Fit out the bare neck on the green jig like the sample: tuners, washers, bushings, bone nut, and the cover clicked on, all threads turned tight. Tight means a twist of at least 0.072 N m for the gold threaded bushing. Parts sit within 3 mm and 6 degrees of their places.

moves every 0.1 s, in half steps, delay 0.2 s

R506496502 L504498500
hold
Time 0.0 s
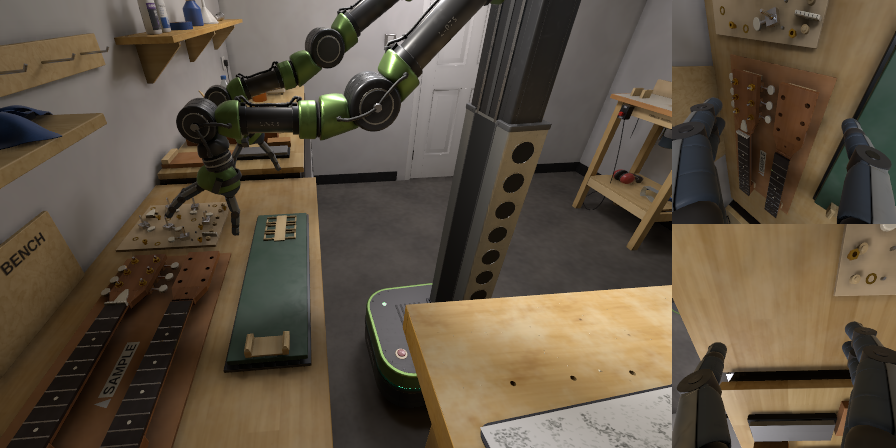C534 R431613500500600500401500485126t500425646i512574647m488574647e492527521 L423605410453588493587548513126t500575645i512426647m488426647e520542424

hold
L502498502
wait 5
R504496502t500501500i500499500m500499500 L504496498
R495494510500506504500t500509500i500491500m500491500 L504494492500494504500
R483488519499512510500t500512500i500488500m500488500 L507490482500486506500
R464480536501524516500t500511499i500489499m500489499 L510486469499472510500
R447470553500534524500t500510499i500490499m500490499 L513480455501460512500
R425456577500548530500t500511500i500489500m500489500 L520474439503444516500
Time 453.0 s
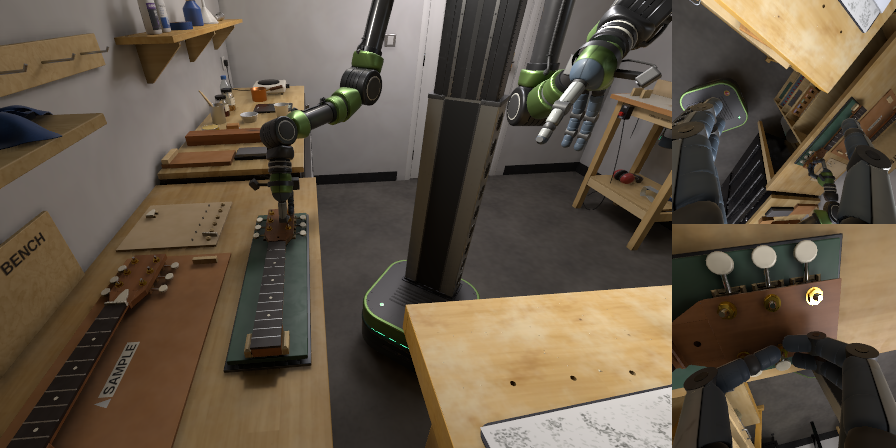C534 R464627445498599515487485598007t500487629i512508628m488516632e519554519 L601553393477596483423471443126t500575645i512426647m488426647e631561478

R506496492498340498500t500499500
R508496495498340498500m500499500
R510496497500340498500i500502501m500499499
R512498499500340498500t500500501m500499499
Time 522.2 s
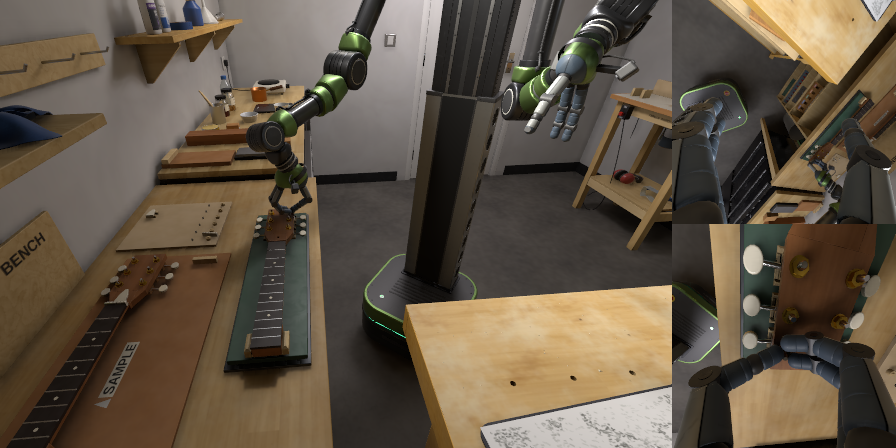C534 R465627453487599496407486467000t500491629i512505628m488511632e507542514 L602553406477596483423471443126t500575645i512426647m488426647e632561491

R500498502
R498498502
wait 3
R500498502t500512492i500495497m500486492
R502500502t500520484i500489493m500480486
R502500502500502502500t500524478i500486490m500476482
R502498502500506502500
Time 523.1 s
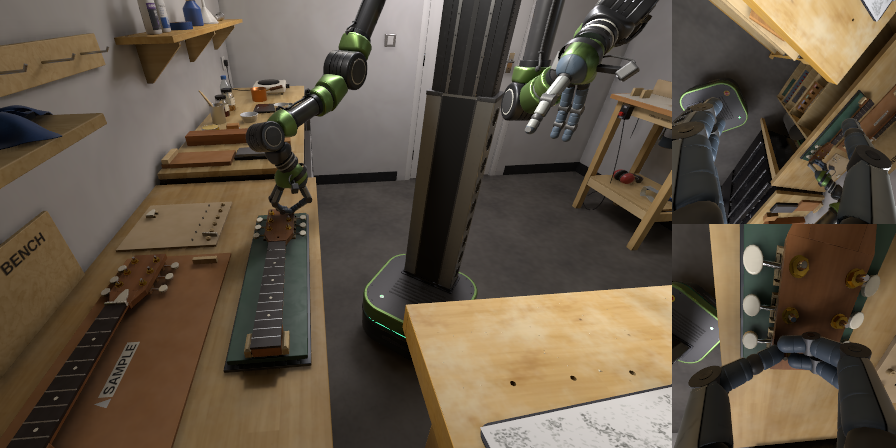C534 R465627453487599496407486467000t500491629i512502627m488511632e507542514 L602553406477596483423471443126t500575645i512426647m488426647e632561491

R500498502500522500500i500490493m500474482
R498498500500542500500t500524479m500474481
R498498500500554500500
R496498500500558500500
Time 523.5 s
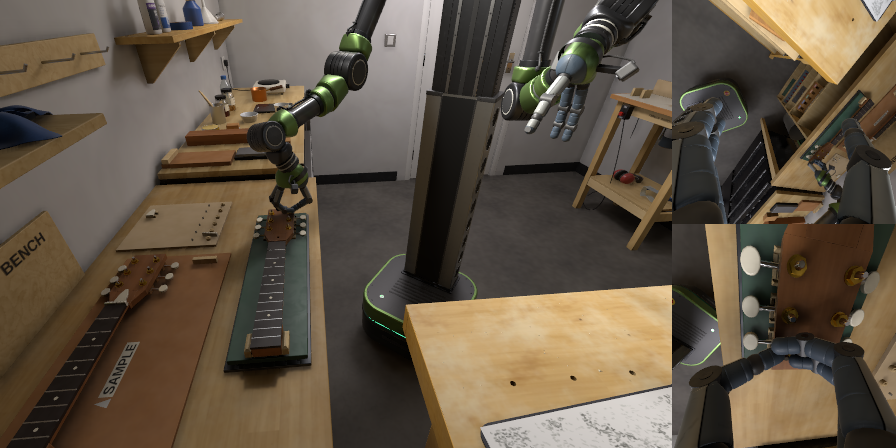C534 R465627453486599497405486473000t500492628i512497625m488512632e507542514 L602553406477596483423471443126t500575645i512426647m488426647e632561491

R496500502498556500500
R496500502498554500500t500523480m500473479
R496500502498550500500
R496500502500548500500
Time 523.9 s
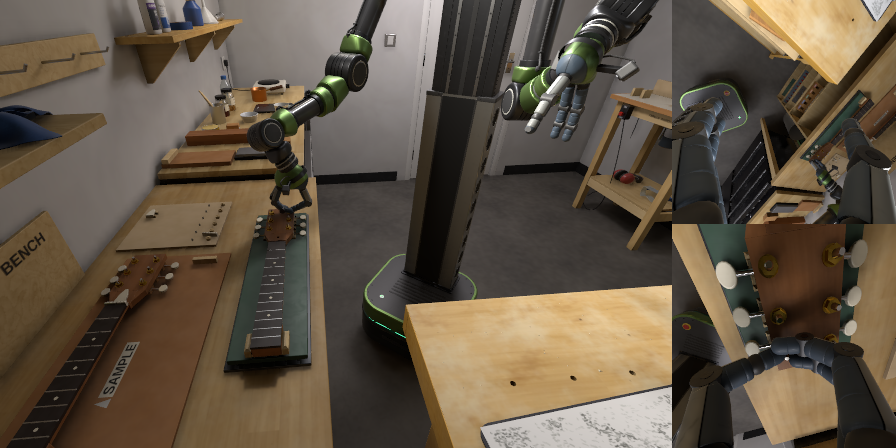C534 R465627453486599501401486502000t500492628i512497625m488512633e508544516 L602553406477596483423471443126t500575645i512426647m488426647e632561491

R496500502500548500500
R496500502500548500500
R496500502498548500500
R496500502498548500500
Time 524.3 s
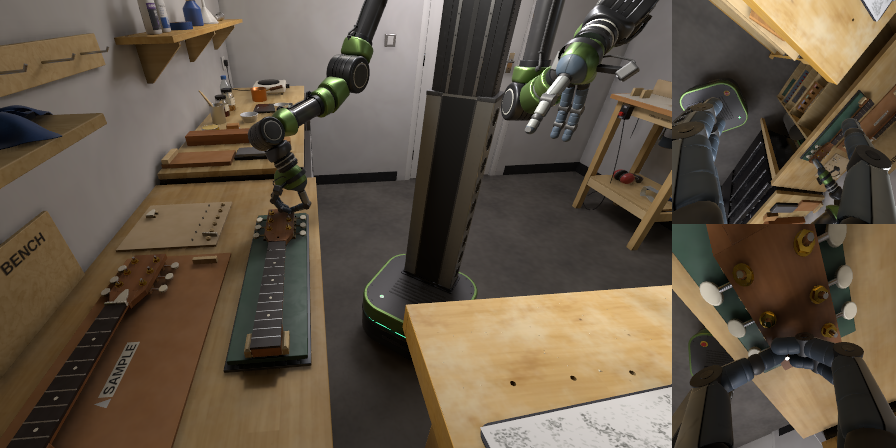C534 R464627453486599505405485527000t500492628i512497625m488512633e509545518 L602553406477596483423471443126t500575645i512426647m488426647e632561491

R496500504498548500500t500523481m500471477
R496500504498546500500
R496500504500534500500
R498500504500522500500
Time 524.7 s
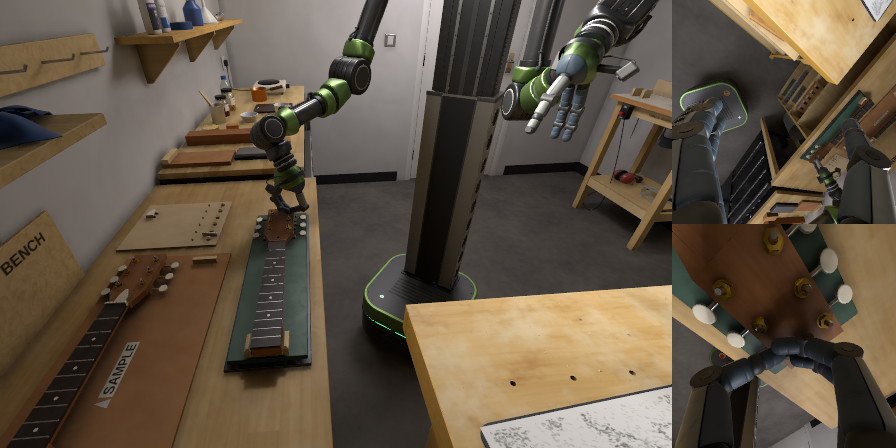C534 R464627453488599508416485553000t500493628i512497625m488513634e510547521 L602553406477596483423471443126t500575645i512426647m488426647e632561491

hold
Rt500522482i500491493m500471475
hold
hold
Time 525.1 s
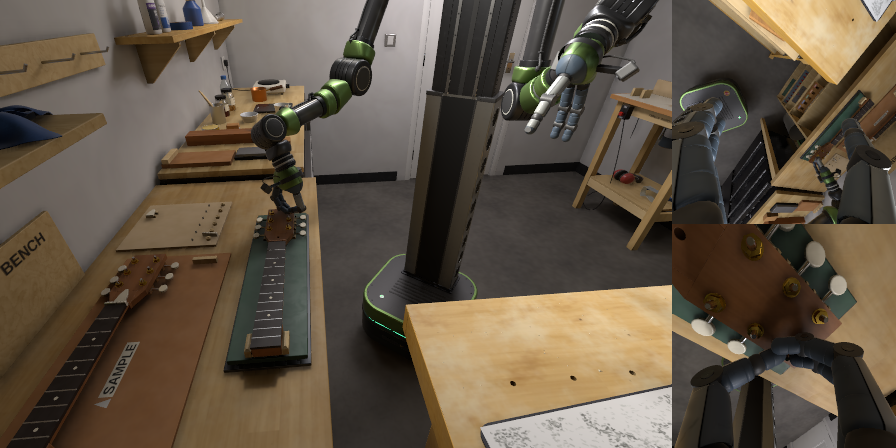C534 R463627453489599509422485560000t500493628i512497625m488513633e511548522 L602553406477596483423471443126t500575645i512426647m488426647e632561491

R500500504500516500500
R498500506500532500500
R498500506498546500500t500521483m500470474
R498500506498550500500
R500500506498550500500
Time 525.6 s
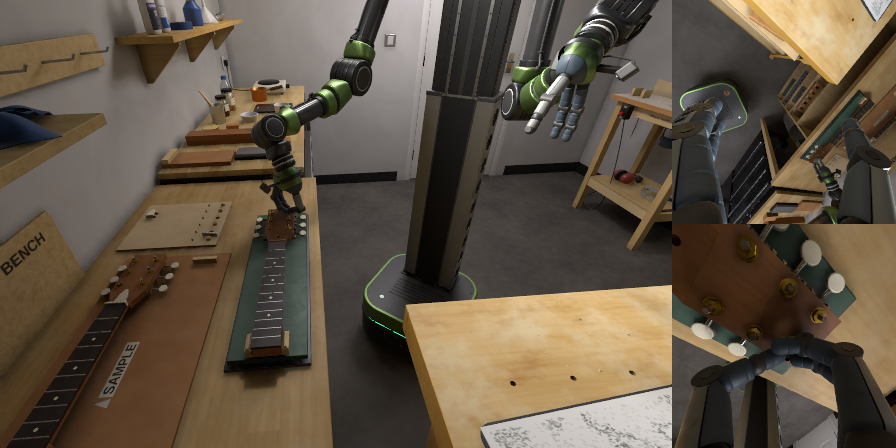C534 R463627453489599510426485565000t500493628i512497625m488513633e511548523 L602553406477596483423471443126t500575645i512426647m488426647e632561491

R500500506500550500500
R501500508500550500500
R501500508500550500500
R501500508500550500500
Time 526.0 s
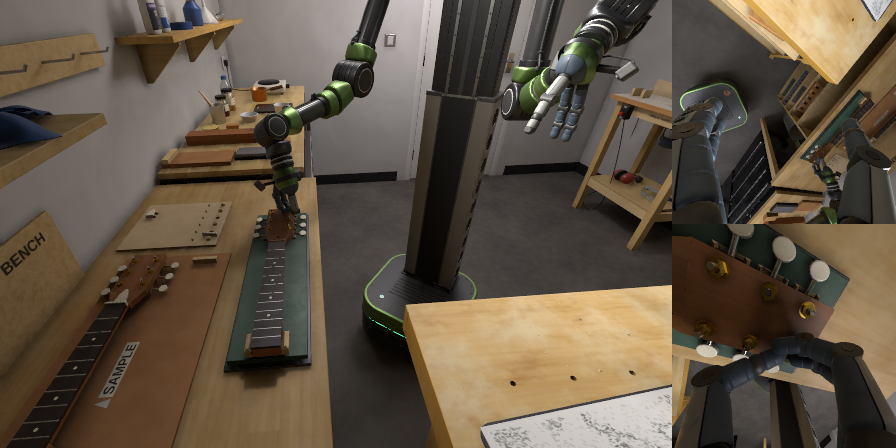C534 R462627453492599512449486585000t500493628i512497625m488512633e514550525 L602553406477596483423471443126t500575645i512426647m488426647e632561491

R502500506500548500500t500521484
R502502506500536500500
Rt500522479i500490493m500474482
Rt500514487i500490495m500478485
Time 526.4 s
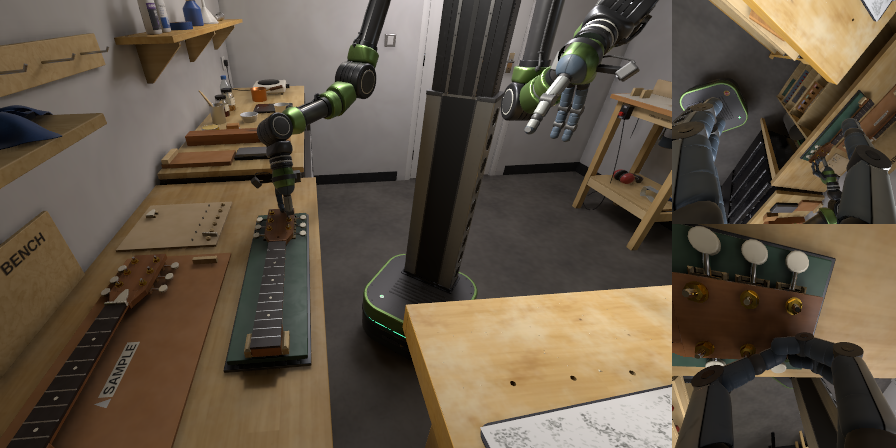C534 R462627455496599514473485595000t500500624i512497624m488508631e515552528 L602553406477596483423471443126t500575645i512426647m488426647e632561491

Rt500511492m500479486
Ri500490496m500479486
Rt500511491i500489495m500478485
Rt500511490i500488493m500476483
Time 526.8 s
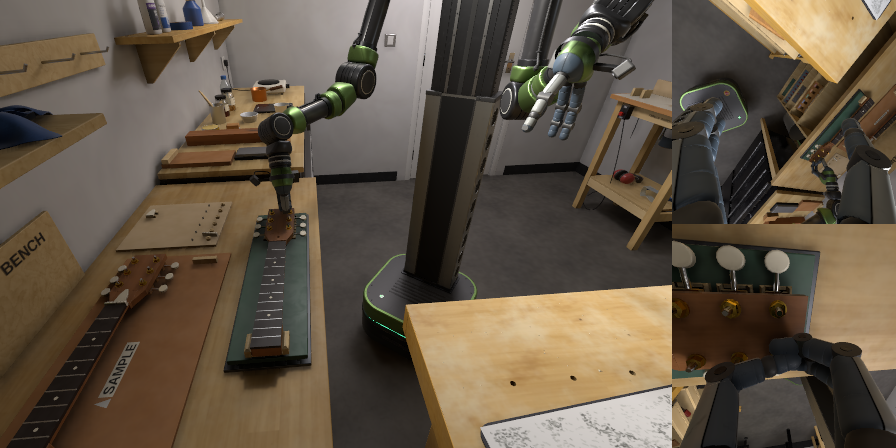C534 R462628456497599514478486597000t500507620i512496624m488505630e516552528 L601553407477596483423471443126t500575645i512426647m488426647e632561491

Rt500512489
Rt500509492i500490495m500478485
R502498498t500506494i500493497m500480487
Rt500503497i500495499m500483490
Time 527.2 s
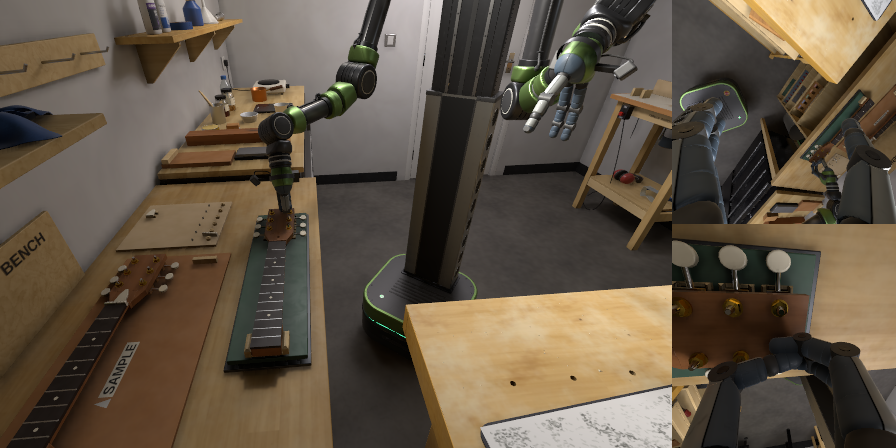C534 R462627456497599514478486597000t500508621i512495625m488505631e516552528 L602553407477596483423471443126t500575645i512426647m488426647e632561491

Rt500500499i500498501m500485492
Rt500497501i500501502m500489494
Rt500494503i500504504m500492496
Rt500492504i500507505m500494497
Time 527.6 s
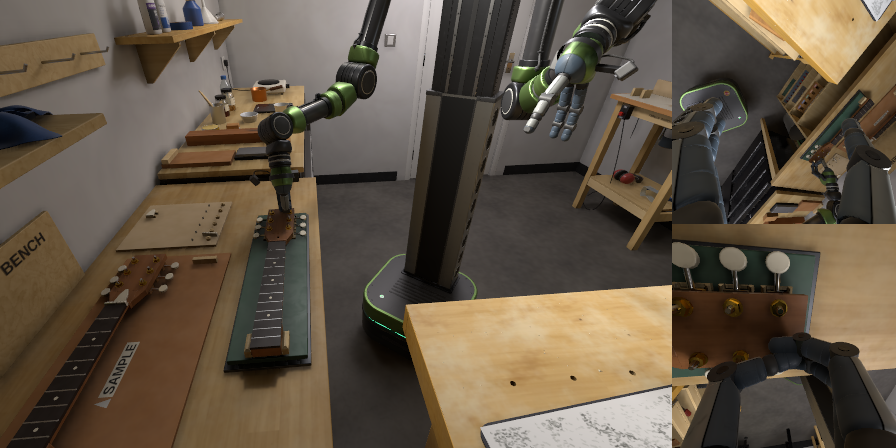C534 R461627456497599514478486597000t500507622i512495626m488505632e516552528 L602553406477596483423471443126t500575645i512426647m488426647e632561491

R502498500
Ri500507505
Rt500493503
Ri500508506m500495497
R502498502
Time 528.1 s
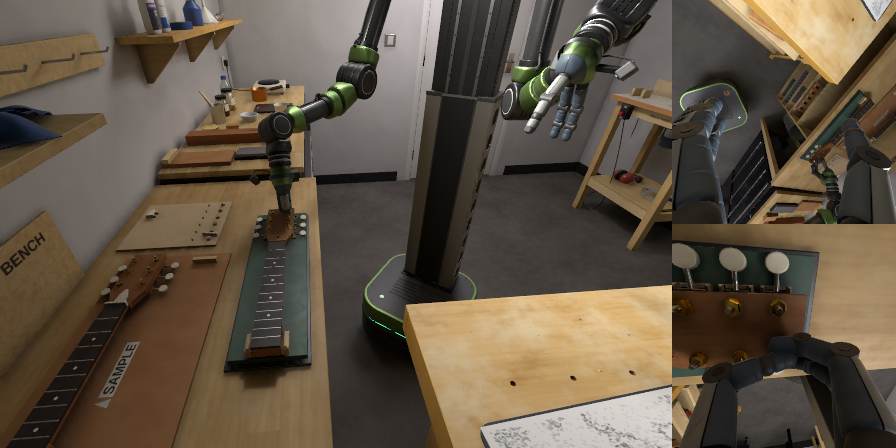C534 R461627456497599514478486597000t500503623i512495626m488504632e516552528 L602553406477596483423471443126t500575645i512426647m488426647e632561491

hold
R502498500t500494503
Rt500493503i500509507
Ri500510507
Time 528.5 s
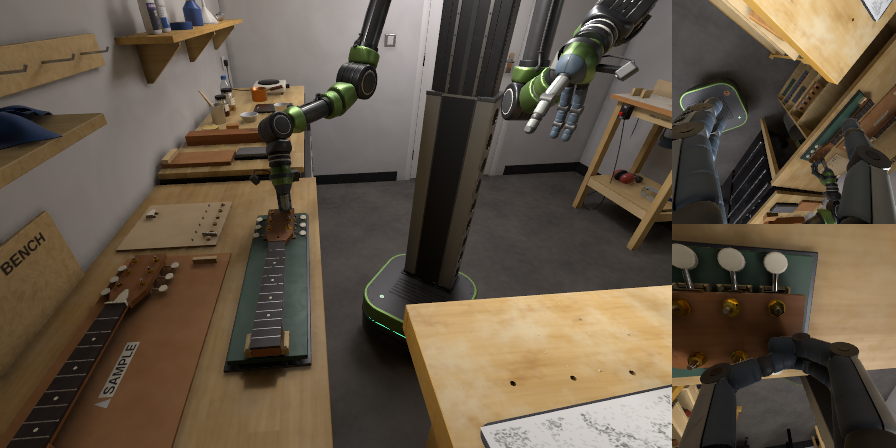C534 R461627456497599514479486597000t500502622i512494626m488503632e516552529 L602553406477596483423471443126t500575645i512426647m488426647e632561491

R504500496t500492503i500512508m500498498
R509500491t500487503i500517508m500503498
R511502487t500481504i500523508m500509498
Rt500480505i500525509m500510499
Rt500484504m500508499
Rt500494502i500509502
Rt500500502i500502500m500501500
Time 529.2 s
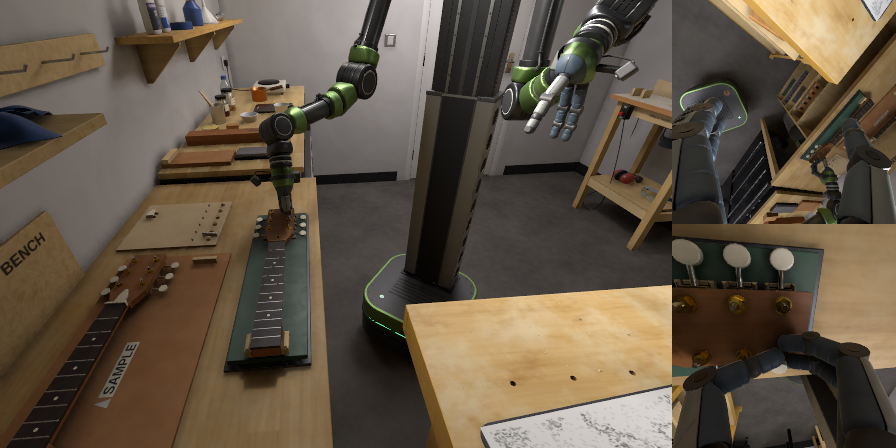C534 R462627455497599514479486597006t500487625i512509632m488511631e516552528 L602553406477596483423471443126t500575645i512426647m488426647e632561491

R502498502t500502503i500499499
R502496502t500503503i500499498
R500494502t500503503i500498498
R500494502t500503502
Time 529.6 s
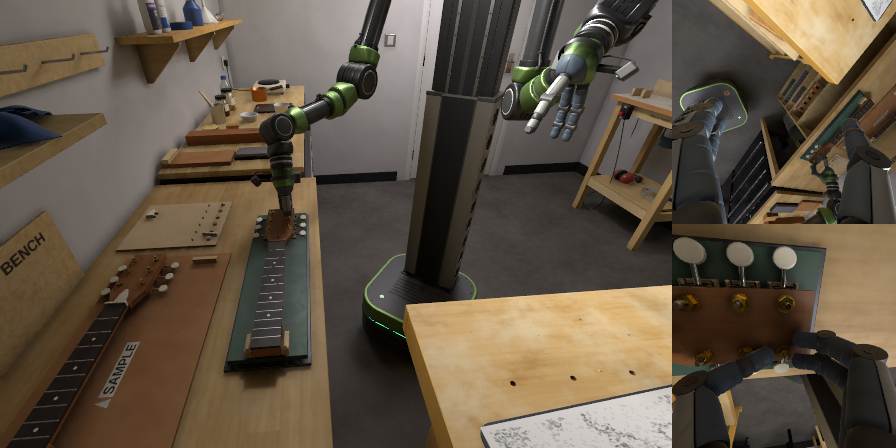C534 R463627454497599514479486597016t500483628i512517633m488514631e516552528 L602553406477596483423471443126t500575645i512426647m488426647e632561491

hold
Rt500500499
Rt500499499i500499499
hold
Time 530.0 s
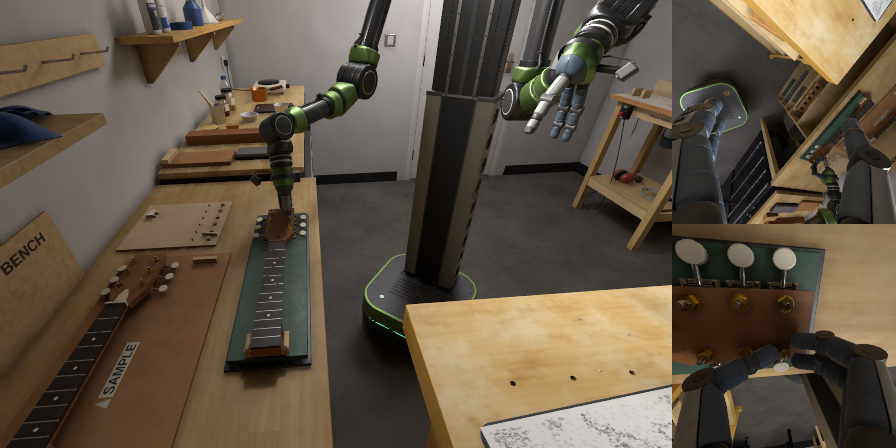C534 R462627454497599514478486597012t500486630i512515632m488514631e516552528 L602553406477596483423471443126t500575645i512426647m488426647e632561491

R502498502i500499499
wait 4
R502498502
hold
R502498500
hold
hold
R504500502500476500500
R504502502498450500500
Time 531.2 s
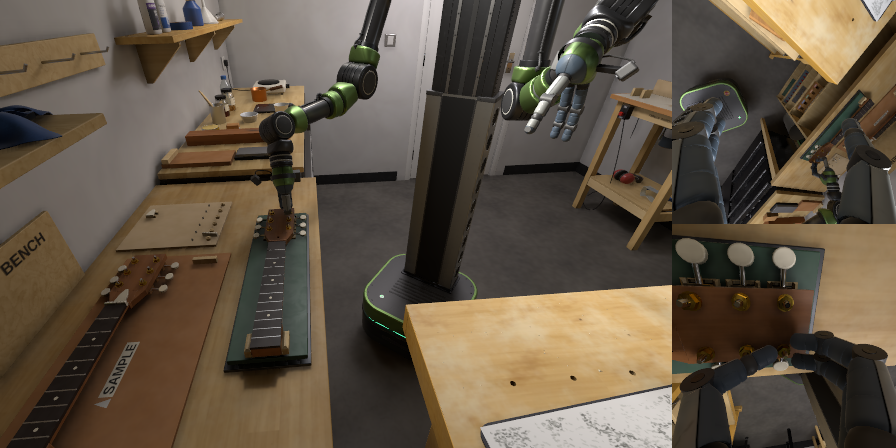C534 R463626454497599514478486597012t500485629i512514631m488514631e516552528 L602553406477596483423471443126t500575645i512426647m488426647e632561491

R504502500498418500500
R504502498498396500500
R504500496500382500500
R506498496500376498500
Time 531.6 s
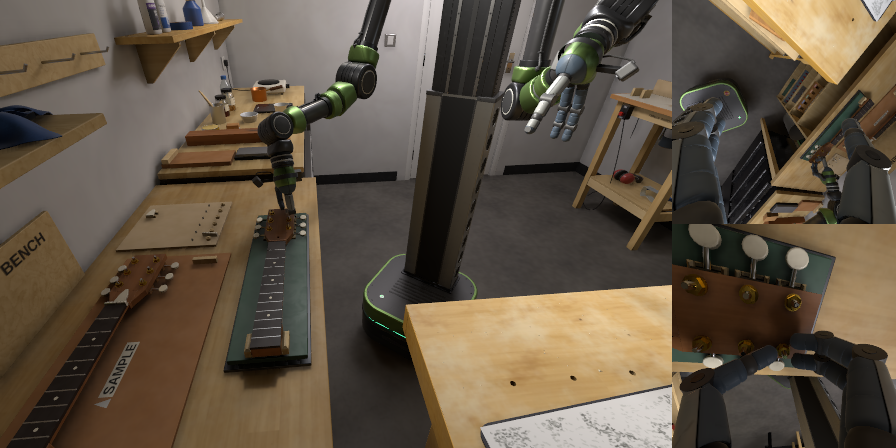C534 R463627454493599512453486587012t500485629i512514631m488514631e514550526 L602553406477596483423471443126t500575645i512426647m488426647e632561491

R508498499500374498500
R508498499500376498500
R508498501500390498500
R508500501500410498500t500504500i500496500m500496500
